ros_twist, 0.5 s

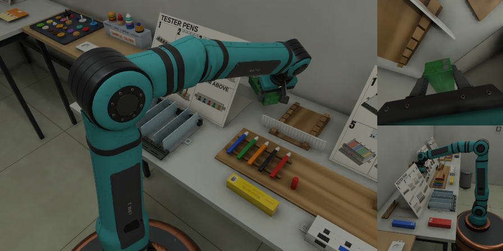R 699 134 75, 14 38 -91, -93 35 0, 54. Base. Camera 36 -436 734, 37 63 -68, 84 -54 -5

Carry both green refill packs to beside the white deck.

twist: {linear: {x: -0.207, y: -0.073, z: 0.021}, angular: {x: 0.00, y: 0.00, z: -0.88}}
gripper: {position: 0.044}
cmd_vel: {linear: {x: 0.000, y: 0.000}, angular: {z: 0.000}}
